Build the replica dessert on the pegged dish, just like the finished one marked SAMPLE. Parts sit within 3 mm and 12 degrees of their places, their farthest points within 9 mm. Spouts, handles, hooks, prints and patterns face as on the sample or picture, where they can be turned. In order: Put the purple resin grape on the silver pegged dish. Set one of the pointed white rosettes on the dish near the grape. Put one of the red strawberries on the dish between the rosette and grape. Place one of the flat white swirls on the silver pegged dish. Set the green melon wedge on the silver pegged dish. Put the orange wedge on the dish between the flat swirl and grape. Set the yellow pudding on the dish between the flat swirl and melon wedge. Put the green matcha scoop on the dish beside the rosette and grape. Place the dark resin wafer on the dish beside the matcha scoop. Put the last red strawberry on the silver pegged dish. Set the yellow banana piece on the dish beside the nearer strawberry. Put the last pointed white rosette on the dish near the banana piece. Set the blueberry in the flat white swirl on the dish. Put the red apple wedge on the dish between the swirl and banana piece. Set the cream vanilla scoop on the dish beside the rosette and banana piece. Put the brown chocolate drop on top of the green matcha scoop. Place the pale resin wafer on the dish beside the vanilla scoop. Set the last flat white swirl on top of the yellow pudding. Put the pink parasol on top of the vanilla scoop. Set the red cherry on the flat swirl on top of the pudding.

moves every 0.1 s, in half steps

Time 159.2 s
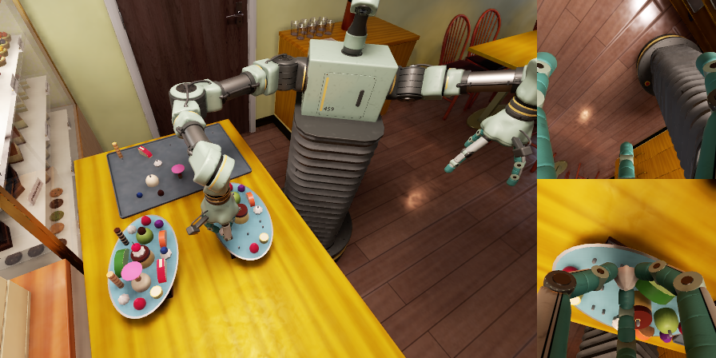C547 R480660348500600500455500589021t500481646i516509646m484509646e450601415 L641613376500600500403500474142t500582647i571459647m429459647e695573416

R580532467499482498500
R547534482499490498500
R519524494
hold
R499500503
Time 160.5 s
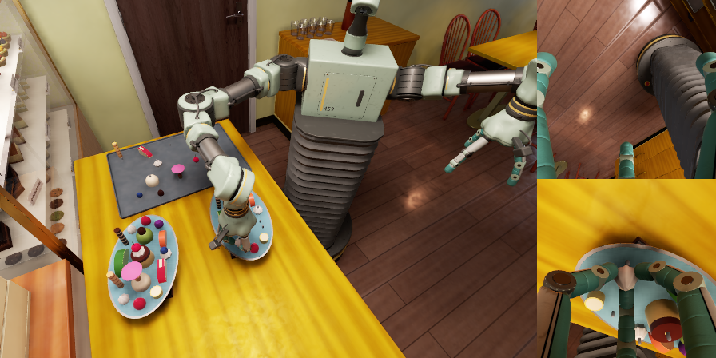C547 R488665344500600499449501586021t500481646i516509646m484509646e457604408 L641613376500600500403500474142t500582647i571459647m429459647e695573416

R497498503
hold
hold
R498508501500486500500
R497518499500474500500
R498524501500474500500
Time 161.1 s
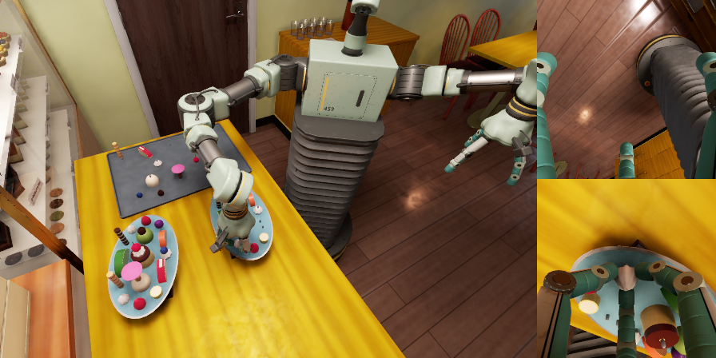C547 R488668344500600499441501581021t500481646i516509646m484509646e457605408 L641613376500600500403500474142t500582647i571459647m429459647e695573416

R499522503
R499518503
R499516503
R501516502
R499520503
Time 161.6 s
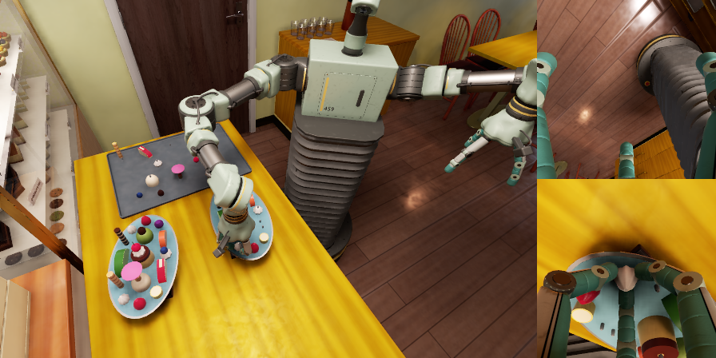C547 R488671344500600499438501579021t500481646i516509646m484509646e457607408 L641613376500600500403500474142t500582647i571459647m429459647e695573416

R499516503
Ri492497497
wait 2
R499504503t500503499i496498499m505498498
R499498503t500499500i500499500m500499500
R499496503t500498500i502500500m499501500
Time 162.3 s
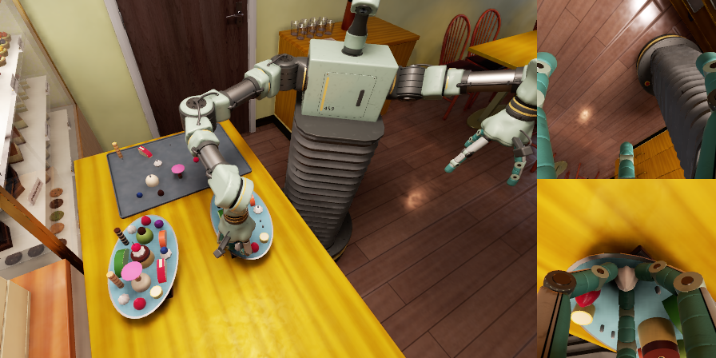C547 R488672344500600499438501579022t500481646i516510646m483510646e457608408 L641613376500600500403500474142t500582647i571459647m429459647e695573416

R499492503t500497500i503501500m498501500
R499472503t500496500i504502500m497502500
R497446503t500496500i504503500m496502500
R489416510500502500500t500497500i504502500m497502500
R473406520500504500500t500498500
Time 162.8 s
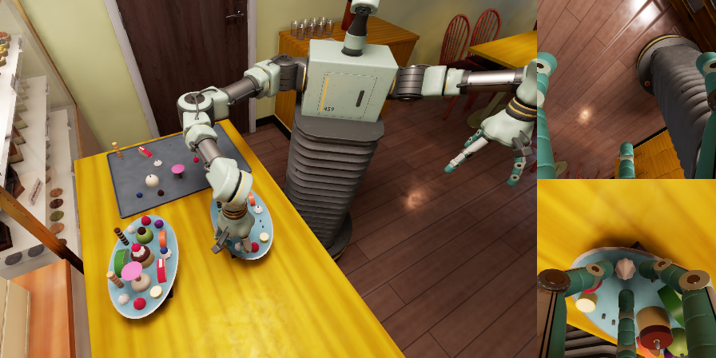C547 R487665344500600499439501579032t500476646i520512646m479512646e456603409 L641613375500600500403500474142t500582647i571459647m429459647e695573416

R443434536500510500500
R414476552500516500500
R393512566500520500500
R388522567500522500500
R388526569502522499500
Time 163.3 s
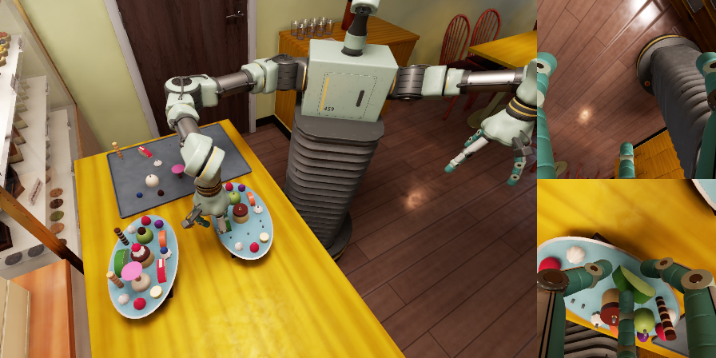C547 R469659355500600499448501586035t500475646i522512646m478513646e445600422 L641613376500600500403500474142t500582647i571459647m429459647e695573416

R392524568502522499500
R392524568500522500500
R391524566501522502500
R391524566501522502500
R391524566501520502500
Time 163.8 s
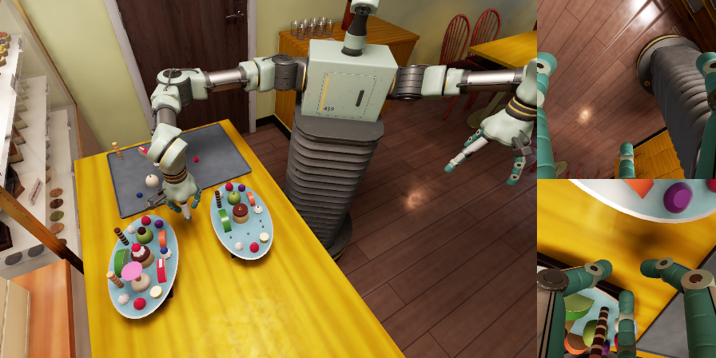C547 R445665369500600500463500593035t500475646i522512646m478513646e434604439 L641613376500600500403500474142t500582647i571459647m429459647e695573416

R392524568500520500500
R392524568500520500500
R392522568500522500500
R391522566501522502500
R392522568501522502500
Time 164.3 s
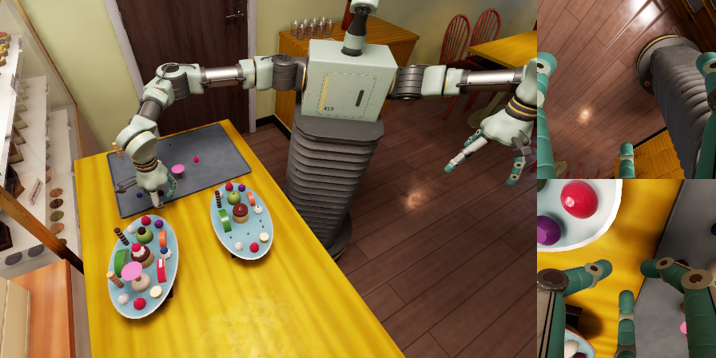C547 R420670384500600500479500598035t500475646i522512646m478513646e429606454 L640613376500600500403500474142t500582647i571459647m429459647e695573416

R392524568501522502500
R393524566500520500500
R397524564500520500500
R415528554500516500500
R438532542501512502500
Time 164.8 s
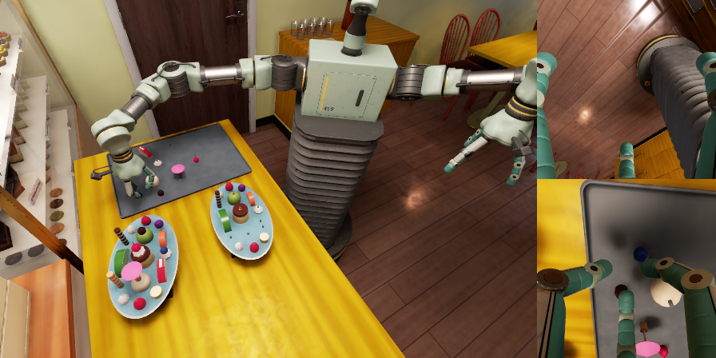C547 R397677398501600500495500600035t500475646i522512646m478513646e428608460 L640613376500600500403500474142t500582647i571459647m429459647e695573416

R467524522501506502500
R487510511
hold
hold
R503496501
R504496501
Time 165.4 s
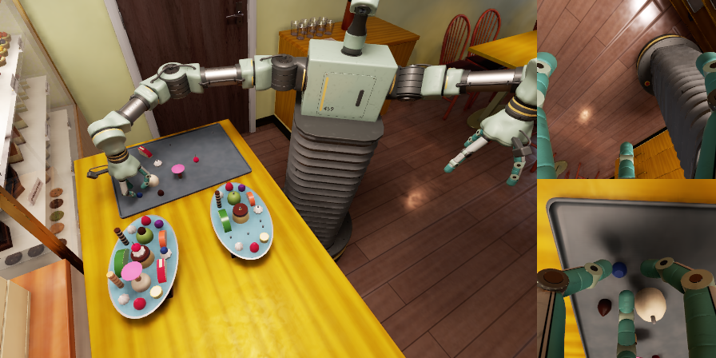C547 R392680400500600500497500600035t500475646i522512646m478513646e428609460 L640613376500600500403500474142t500582647i571459647m429459647e695573416

R511498494500502500500t500504499i496498499m505497499
R516500490498502501500t500502500i498499500m502499500
R516508490t500503499i496498499m504498499
R509514497t500499500i501501500m499500500
R504518501t500500501i501500501
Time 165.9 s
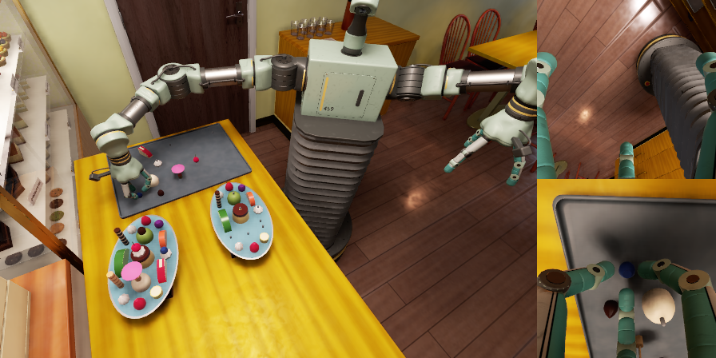C547 R394682399500600500498500600028t500477646i519511646m481511646e428610460 L640613376500600500403500474142t500582647i571459647m429459647e695573416

R501516502i501501501
R503512501m499501501
R503506503
R503502501
hold
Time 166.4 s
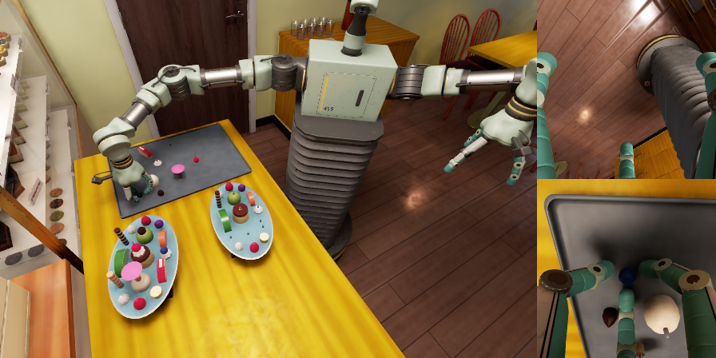C547 R394685399500600500498500600031t500477647i520512647m479512647e428611460 L640613376500600500403500474142t500582647i571459647m429459647e695573416

hold
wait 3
R505494503
hold
hold
R503496501
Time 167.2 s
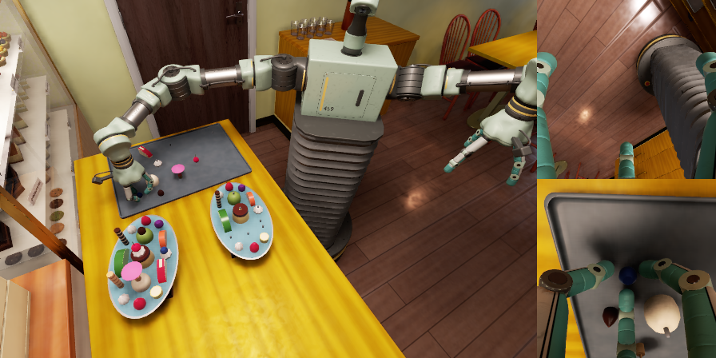C547 R395685399500600500498500600031t500477647i520512647m479512647e428611460 L640613376500600500403500474142t500582647i571459647m429459647e695573416

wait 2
Rt500506500i496497500m505497500
hold
Rt500506500i495497500m505497500
Rt500506500i495497500m505497500
Rt500506500i495497500m505497500
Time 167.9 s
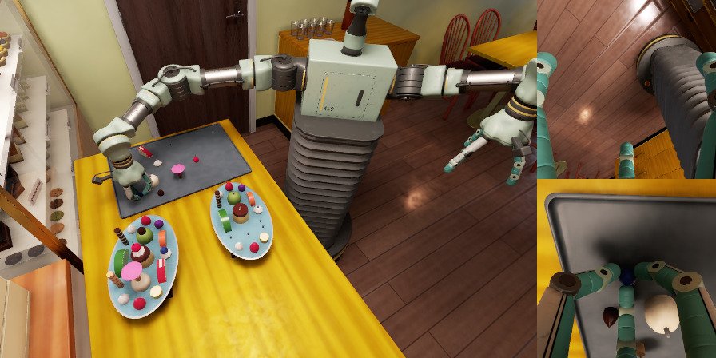C547 R395685399500600500498500600019t500484647i515509647m485509647e428611460 L640613376500600500403500474142t500582647i571459647m429459647e695573416

Rt500506500i495497500m505497500
Rt500503498i496498498m505497498
Rt500506496i491495495m509495495
Rt500508495i490494493m511494493
Ri490494494m510495494
